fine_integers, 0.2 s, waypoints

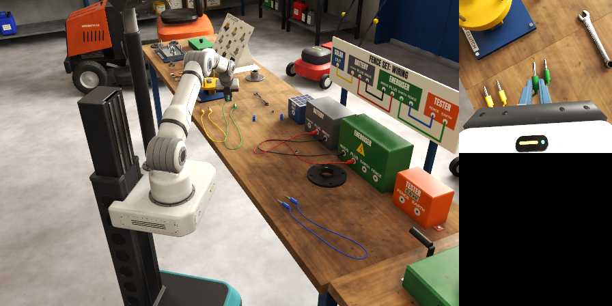R 52 793 912, -10 41 -91, 97 24 0, 12. Base. Camera 608 -1095 1801, -24 82 -53, 96 26 -5
5178,79321,91193,-17140,-21812,-3809,1239,0,0,0

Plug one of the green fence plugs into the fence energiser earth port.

8855,75343,93969,-18037,-21186,-4007,0,20,0,0
